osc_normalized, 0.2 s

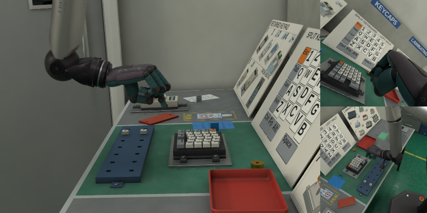R 511 -113 127, 56 -17 -81, 78 -24 58, 0, tips 21 44 80, 18 46 124, 6 43 75, -10 40 66, -22 38 60. Base. Camera 315 -970 341, 21 95 -24, 97 -23 -5

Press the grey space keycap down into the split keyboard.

[-0.099, 0.013, 0.118, -0.002, -0.021, -0.001, 1.00, 0.000, 0.000, 0.000, 0.000, 0.000, 0.000, 0.000, 0.000, 0.000, 0.000, 0.000, 0.000, 0.000, 0.000, 0.000, 0.000, 0.000, 0.000]
